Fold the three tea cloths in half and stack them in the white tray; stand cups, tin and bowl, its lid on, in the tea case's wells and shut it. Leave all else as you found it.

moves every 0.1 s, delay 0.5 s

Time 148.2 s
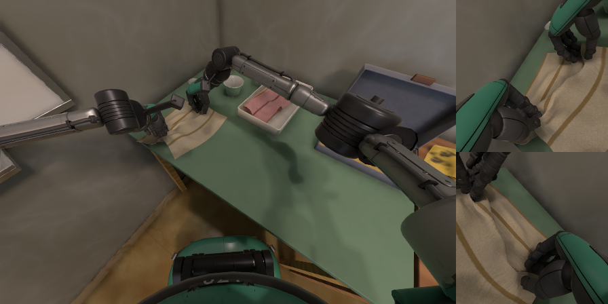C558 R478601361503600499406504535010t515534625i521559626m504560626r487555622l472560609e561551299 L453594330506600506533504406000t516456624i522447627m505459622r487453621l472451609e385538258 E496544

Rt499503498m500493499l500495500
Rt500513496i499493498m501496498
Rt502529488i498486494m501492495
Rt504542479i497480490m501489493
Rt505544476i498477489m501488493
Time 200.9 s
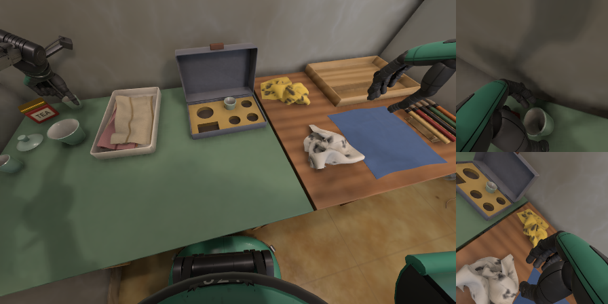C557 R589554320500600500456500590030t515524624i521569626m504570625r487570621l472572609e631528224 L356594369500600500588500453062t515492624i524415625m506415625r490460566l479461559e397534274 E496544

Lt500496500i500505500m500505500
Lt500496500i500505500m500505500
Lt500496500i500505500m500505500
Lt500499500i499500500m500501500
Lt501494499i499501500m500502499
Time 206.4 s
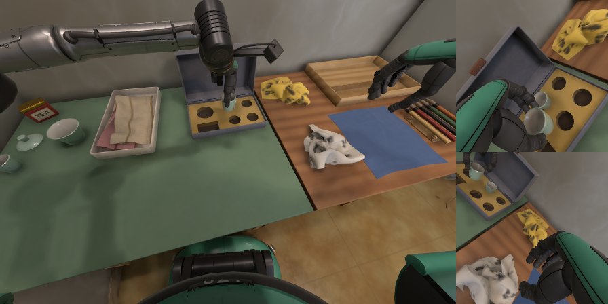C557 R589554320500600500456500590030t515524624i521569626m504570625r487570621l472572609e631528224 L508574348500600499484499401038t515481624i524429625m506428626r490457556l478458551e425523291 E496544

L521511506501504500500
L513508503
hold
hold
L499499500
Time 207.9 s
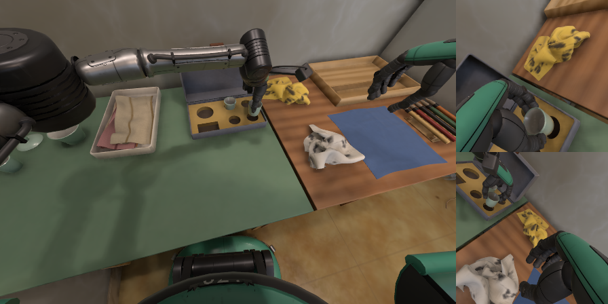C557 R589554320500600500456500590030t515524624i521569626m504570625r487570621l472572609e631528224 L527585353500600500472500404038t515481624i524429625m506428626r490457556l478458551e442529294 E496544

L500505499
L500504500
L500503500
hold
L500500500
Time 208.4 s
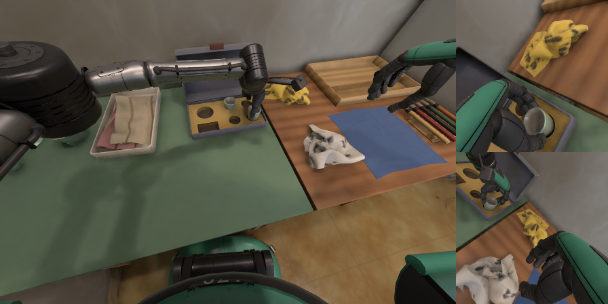C557 R589554320500600500456500590030t515524624i521569626m504570625r487570621l472572609e631528224 L527590353500600500472500404038t515481624i524429625m506428626r490457556l478458551e442532294 E496544

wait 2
Lt500494499i500502499m500503499
Lt500499500i500501500m500501500
Lt500501500i500499500m500499500
Lt500502500i500498500m500498500
Lt500502500i500497500m500497500
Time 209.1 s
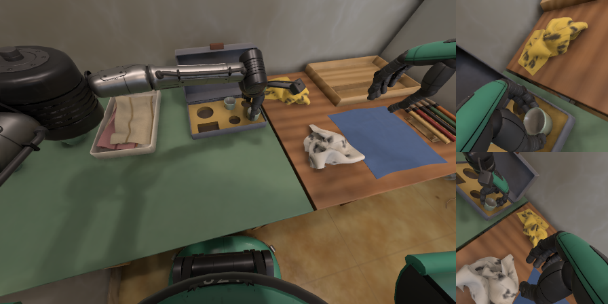C557 R589554320500600500456500590030t515524624i521569626m504570625r487570621l472572609e631528224 L527592353500600500472500404038t515481624i524429625m506428626r490457556l478458551e442533294 E496544

Lt500503500i500497500m500497500
Lt500507500i500491500m500491500r500500503l500501503
Lt500508500i500489500m500490500r500501504
Lt500506500r500502507l501502506
Ll500501503
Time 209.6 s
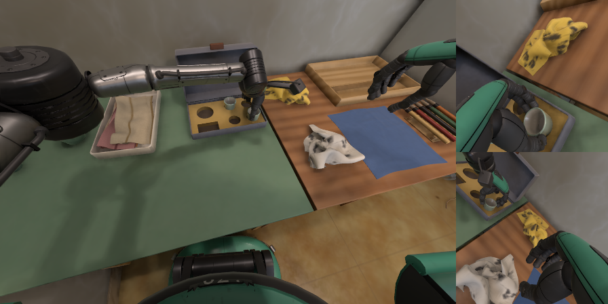C557 R589554320500600500456500590030t515524624i521569626m504570625r487570621l472572609e631528224 L527592353500600500472500404043t515484624i524426625m506426626r490457556l478458551e442533294 E496544

Lr500500504l500500503
Lr500500502l500500502
Lr500500502
hold
Lr500500502l501500501
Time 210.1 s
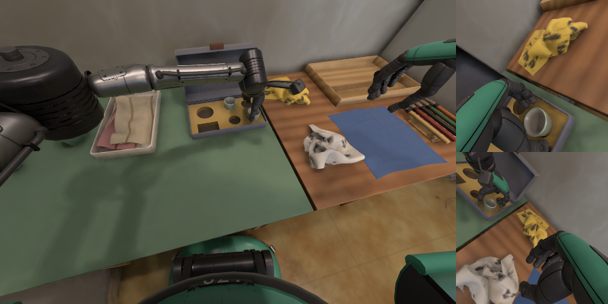C557 R589554320500600500456500590030t515524624i521569626m504570625r487570621l472572609e631528224 L527592353500600500472500404062t514492624i524415625m506415626r490459563l478460556e442533294 E496544

Lr500501501
hold
L500498500l500501501
L500489500e498492500
L499480499e498487501
L497475499500499500500
L493476498500498500500
L484477495500497500500
L474479492499496500500
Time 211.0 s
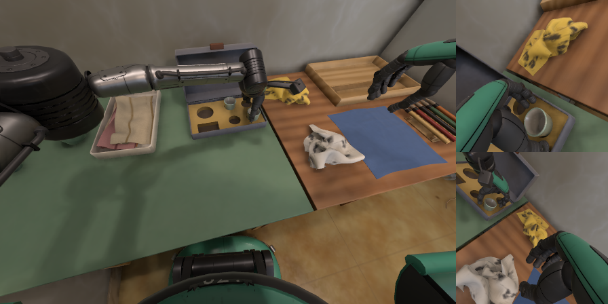C557 R589554320500600500456500590030t515524624i521569626m504570625r487570621l472572609e631528224 L527592353500600500472500404062t514492624i524415625m506415626r490460566l479461559e442532294 E496544

L466482490499496500500
L463487490500496500500e466491492
L462492490500495500500e466492490
L462495490500494500500e467494489
L460496489499493500500
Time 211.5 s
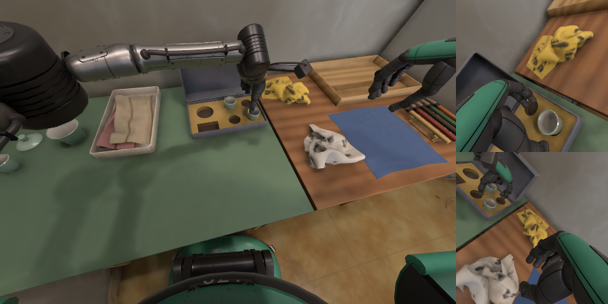C558 R589554320500600500456500590030t515524624i521569626m504570625r487570621l472572609e631528224 L523580351500600501475501403062t515492624i524415625m506415626r490460566l478461559e436526294 E496544

L457497489499493501500
L455496490499493500500
L453497489500493501500e465497479
L452497489500493500500e465497476
L451497489500493500500e465498473
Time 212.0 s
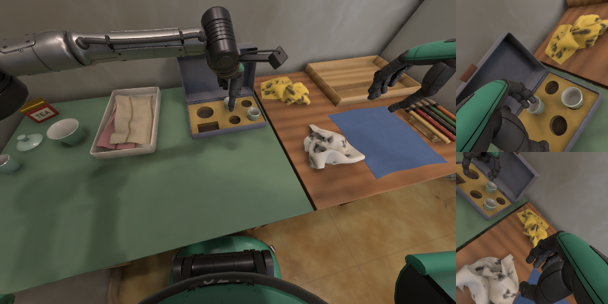C558 R589554320500600500456500590030t515524624i521569626m504570625r487570621l472572609e631528224 L505575347501600501484501401062t515492624i524415625m506415626r490460566l478461559e418523288 E496544

L449498488499493500500e465501470
L447498488499492501500e467501468
L446498488499492501500e470501466
L446499487499492501500e471502463
L447498487500492500500e474503461
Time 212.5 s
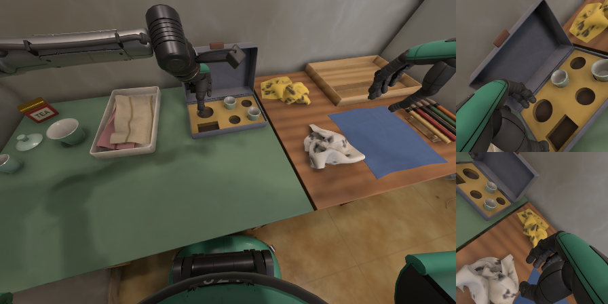C557 R589554320500600500456500590030t515524624i521569626m504570625r487570621l472572609e631528224 L481573341501600501496501400062t515492624i524415625m506415626r490460566l478461559e400523277 E496544

L447500486500492500500e476503459
L447499486500493500500
L447500486499493500500
L447500486499493500500
L447501485500493500500
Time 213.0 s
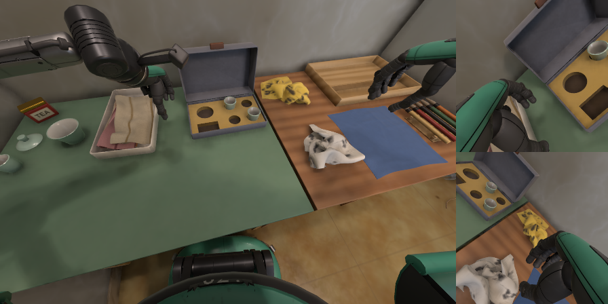C557 R589554320500600500456500590030t515524624i521569626m504570625r487570621l472572609e631528224 L452573334500600500511500401062t515492624i524415625m506415626r490460566l478461559e385524259 E496544

L447500484500493501500
L447501484500493501500
L448501484500493500500
L448502485500493500500
L450502485499494500500
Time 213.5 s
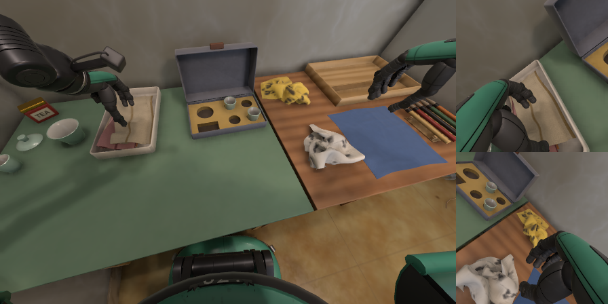C557 R589554320500600500456500590030t515524624i521569626m504570625r487570621l472572609e631528224 L428573328501600500522500403062t515492624i524415625m506415626r490460566l478461559e376526237 E496544

L451502485499494500500
L452502485500494500500e502504472
L453502485500494501500e503505475
L455503486500494501500e503506479
L457503486500494500500
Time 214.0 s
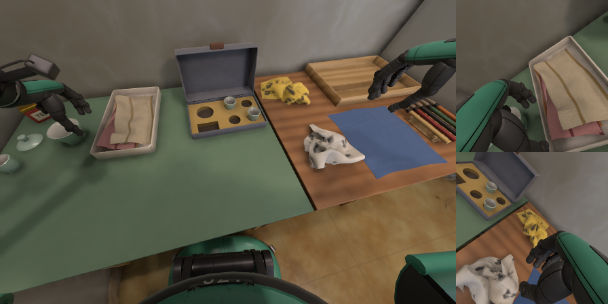C557 R589554320500600500456500590030t515524624i521569626m504570625r487570621l472572609e631528224 L402573320500600500534500406062t515492624i524415625m506415626r490460566l478461559e374528217 E496544

L459504487500494500500
L460504487500494500500
L462503488500495501500
L465504488500495501500
L467506489500496500500
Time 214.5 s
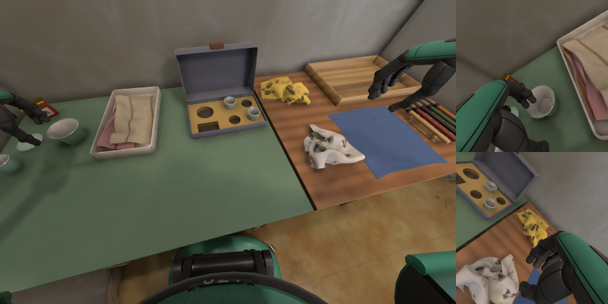C557 R589554320500600500456500590030t515524624i521569626m504570625r487570621l472572609e631528224 L377575312500600500544500410062t515492624i524415625m506415626r490460566l478461559e376530205 E496544

L470509490500497500500
L472512490500497500500
L475515491500497501500e501504497
L477515492500497500500
L480513493
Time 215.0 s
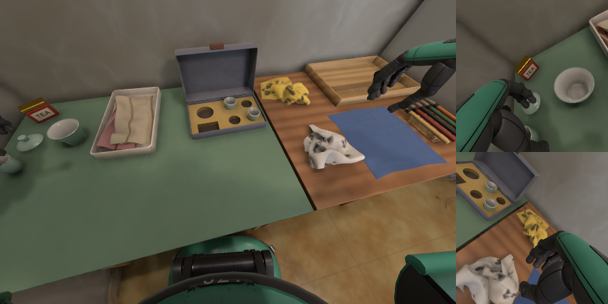C557 R589554320500600500456500590030t515524624i521569626m504570625r487570621l472572609e631528224 L358577306500600500552500414062t515492624i524415625m506415626r490460566l478461559e377530200 E496544

L487508495
hold
hold
hold
hold
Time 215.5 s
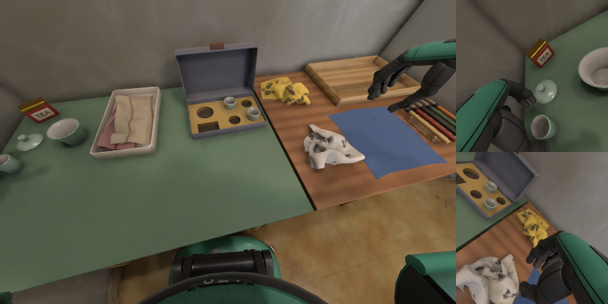C557 R589554320500600500456500590030t515524624i521569626m504570625r487570621l472572609e631528224 L346583302501600500555500417062t515492624i524415625m506415626r490460566l478461559e378531199 E496544

L501503501
L501507501
L501510501
L501511501
L501512501
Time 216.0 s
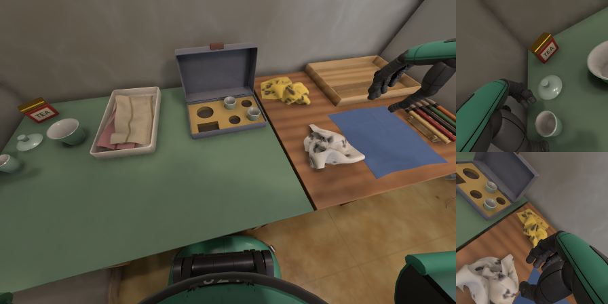C557 R589554320500600500456500590030t515524624i521569626m504570625r487570621l472572609e631528224 L344585301500600500555500417062t515492624i524415625m506415626r490460566l478461559e378531198 E496544

L501513500
L501511500
L500509500
L500505501
hold
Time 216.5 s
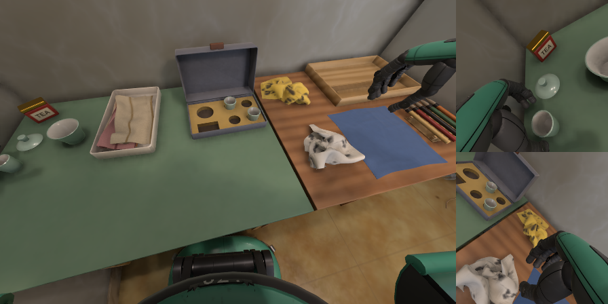C557 R589554320500600500456500590030t515524624i521569626m504570625r487570621l472572609e631528224 L345590302501600500555500417062t515492624i524415625m506415626r490460566l478461559e378531199 E496544

hold
hold
Lt500495500i500505500m500505500
hold
Li500505500m500505499
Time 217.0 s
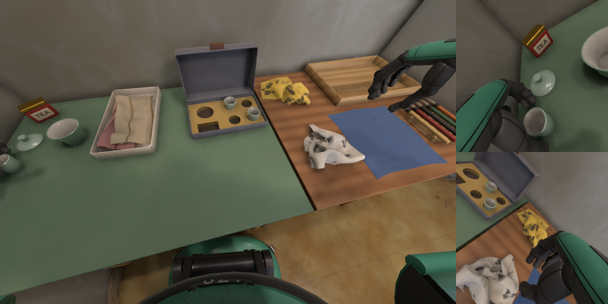C557 R589554320500600500456500590030t515524624i521569626m504570625r487570621l472572609e631528224 L345594302501600500555500417062t515492624i524415625m506415626r490460566l478461559e377531200 E496544

Lt500496500i500505500m500506499
Lt500496500i500505500m500505500
Lt500496500i500505500m500505500
Lt500496500i500505500m500505500
Lt500496500i500505500m500505500
Lt500496500i500505500m500505500
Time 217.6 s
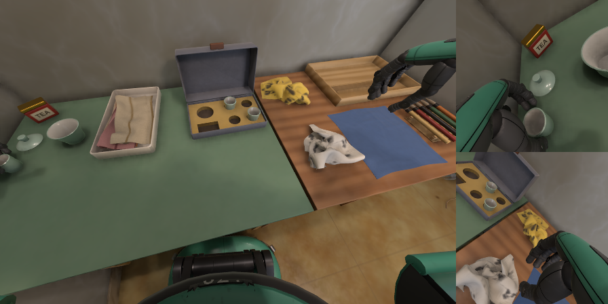C557 R589554320500600500456500590030t515524624i521569626m504570625r487570621l472572609e631528224 L345594302500600500555500417052t515487624i524420625m506421625r490460566l478461559e377531200 E496544

Lt500501500i500505500m500499500
Li500502500m500499500
Lt501494499m500503499
Lt501488498i499502499m500506498r500499498l501499498
Lt501491499m500504499r500500497
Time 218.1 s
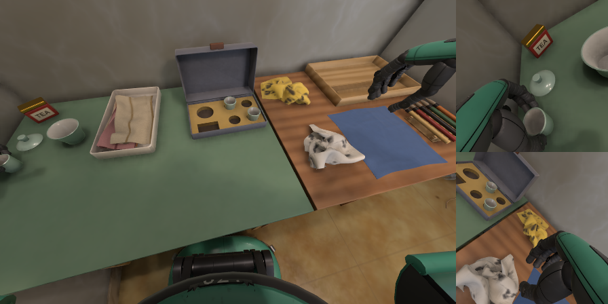C557 R589554320500600500456500590030t515524624i521569626m504570625r487570621l472572609e631528224 L345594302500600500555500417040t515483625i524428625m506428626r490460566l478461559e377531200 E496544

Lt500494499l501500497
Lt500493499r500500497l500500498
Lt500492499i500504499m500504499r500500497l500500498
Lr500500497l500500498
Lr500500497l501499498
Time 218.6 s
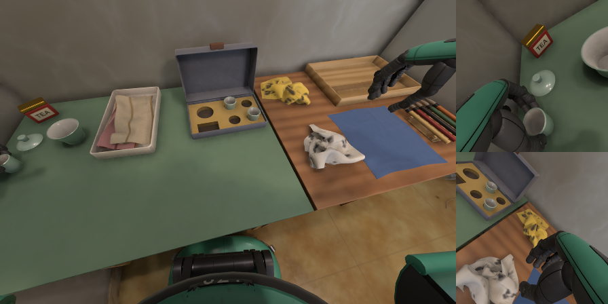C557 R589554320500600500456500590030t515524624i521569626m504570625r487570621l472572609e631528224 L345594302500600500555500417038t515482624i524429625m506428625r490460564l479460558e377531200 E496544

L500498500t500491499m500505499l501499498
L501488500r500499497l500499498
L501478500l500500498
L502473500500501500500t501490499l500500498
L504473500500502500500r500499499l500499498
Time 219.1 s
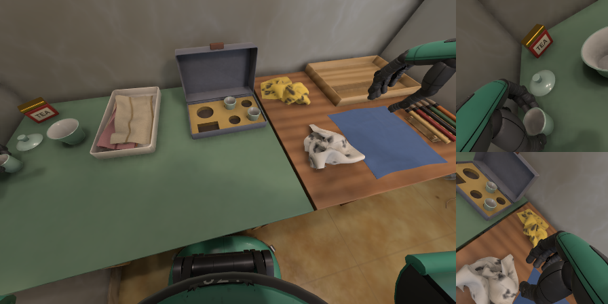C557 R589554320500600500456500590030t515524624i521569626m504570625r487570621l472572609e631528224 L345594302500600500555500417038t515482624i524429625m506428625r490460560l479460555e377531200 E496544

L511475503500504500500i499504500e501503497
L519476505500505500500r499499499
L530479508500506500500i499505499m500506498r499499499
L538481511500507500500t500490498
L543487512500507500500t500489498r500498499
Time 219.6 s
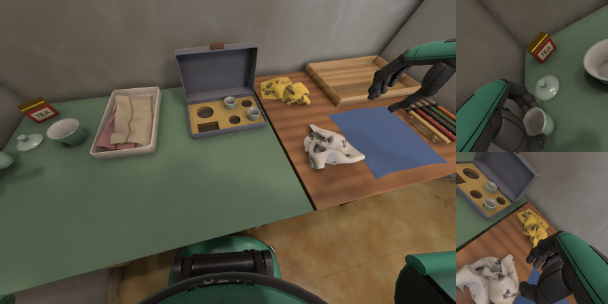C557 R589554320500600500456500590030t515524624i521569626m504570625r487570621l472572609e631528224 L346583302500600500554500416038t515482624i524429625m506428625r490459557l479459551e378530199 E496544

L543491512500507500500
L543495512500507500500
L544497513500508499500e496502512
L546498513500508499500
L546497514500507500500
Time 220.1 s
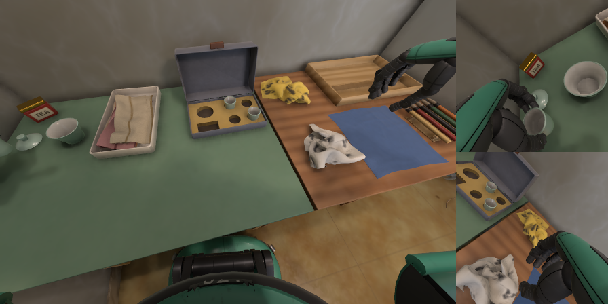C558 R589553320500600500456500590030t515524624i521569626m504570625r487570621l472572609e631528224 L361574306500600500545500411038t515482624i524429625m506429625r490458556l478458551e378530199 E496544

L548499514500507500500
L550498515500508500500
L551498516500509499500
L552498516500508499500
L553498516500508500500
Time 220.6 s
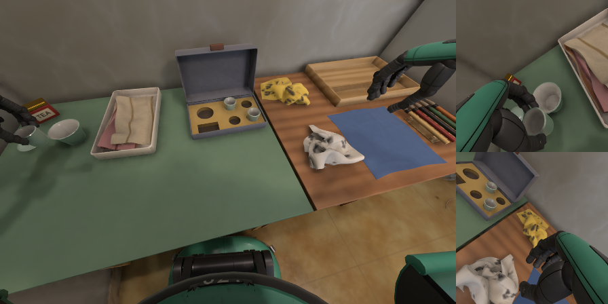C557 R589554320500600500456500590030t515524624i521569626m504570625r487570621l472572609e631528224 L383573313500600500534500406038t515482624i524429625m506429625r490457556l478458551e376530206 E496544

L554498516500508500500
L554499516500509500500
L553499516500508499500
L553499515500508500500
L553499515501508500500e511494544
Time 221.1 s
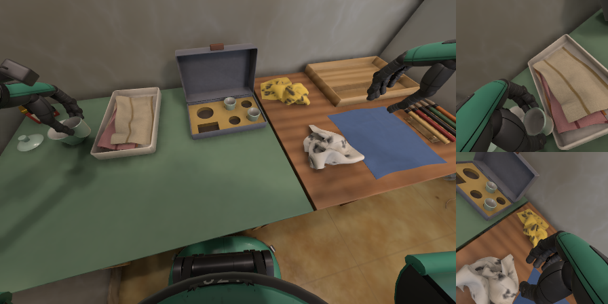C557 R589554320500600500456500590030t515524624i521569626m504570625r487570621l472572609e631528224 L409573321500600500521500402038t515482624i524429625m506429625r490457556l478458551e374528221 E496544

L553500515501509500500e514494544
L552499515500510499500e517494543
L552500514500510499500e520496542
L551500514500510500500e522495540
L550501513501510500500e523497537
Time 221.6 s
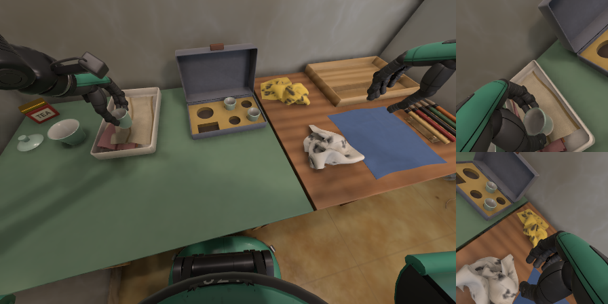C557 R589554320500600500456500590030t515524624i521569626m504570625r487570621l472572609e631528224 L436572329500600500506500400038t515482624i524429625m506429625r490457556l478458551e377526242 E496544

L549502513501510500500e525498535
L548503512500509499500e527499533
L547502512500509499500
L545502511500509500500
L543503511501509500500
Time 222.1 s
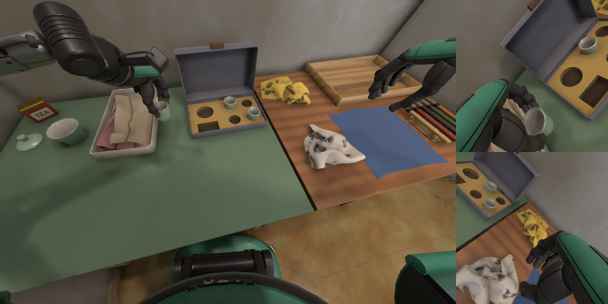C557 R589554320500600500456500590030t515524624i521569626m504570625r487570621l472572609e631528224 L461572336500600500489500401038t515482624i524429625m506429625r490457556l478458551e387523263 E496544

L540504510501508500500
L538504510501508499500e527500519
L535505509500507499500
L533506509500507500500
L530510507500506500500
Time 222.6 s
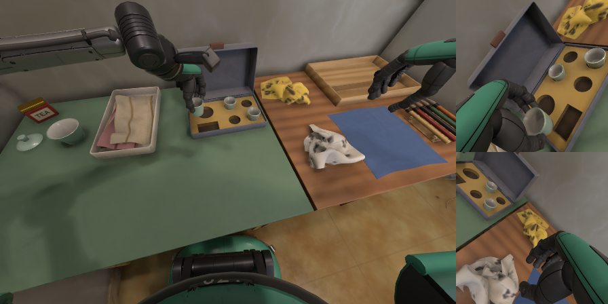C557 R589554320500600500456500590030t515524624i521569626m504570625r487570621l472572609e631528224 L485574342500600499474499404038t515482624i524429625m506429625r490457556l478458551e402523278 E496544

L528512507501506500500
L525513506501505499500
L521512505501505499500
L513507503
L505503501500501500500
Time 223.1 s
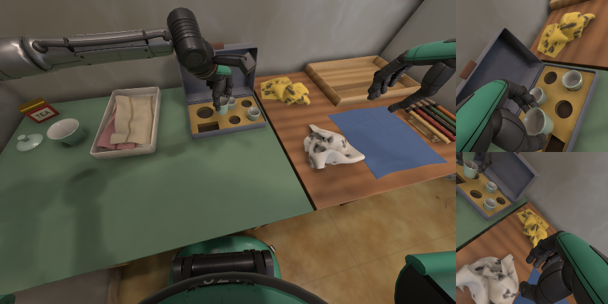C557 R589554320500600500456500590030t515524624i521569626m504570625r487570621l472572609e631528224 L502577347500600499462499408038t515482624i524429625m506429625r490457556l478458551e415525287 E496544

hold
hold
hold
hold
L500503500
